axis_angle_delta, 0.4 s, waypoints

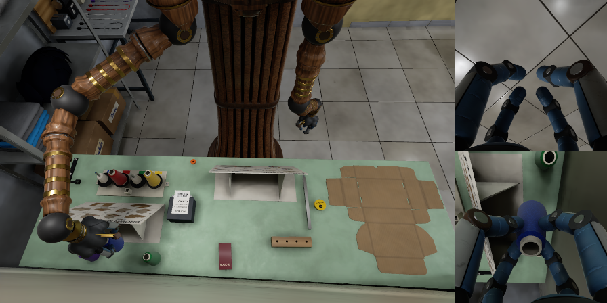R 748 -514 1035, 0 0 -100, 73 -68 0, 35, tips 0 -27 177, 28 0 177, 0 27 177, -27 0 177. L -177 441 426, 0 0 -100, 0 -100 0, 30, tips 0 24 178, 25 0 179, 0 -25 179, -25 0 179. Base. Camera 840 -4 1975, -46 -7 -89, -6 100 -5

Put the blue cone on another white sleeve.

right position: -3.7 -5.3 9.7; rotation: 0.01 0.03 1.00 13.4; gripper: 2.0; thumb: 0.0 2.0 -1.1; index: -3.0 0.0 -1.8; middle: 0.0 -3.0 -1.8; ring: 3.1 0.1 -2.0
left position: 0.0 0.0 0.0; gripper: 3.0; thumb: 0.0 0.1 0.0; index: 0.0 0.0 0.0; ring: 0.0 0.0 0.0
base: 0.0 0.0 0.0
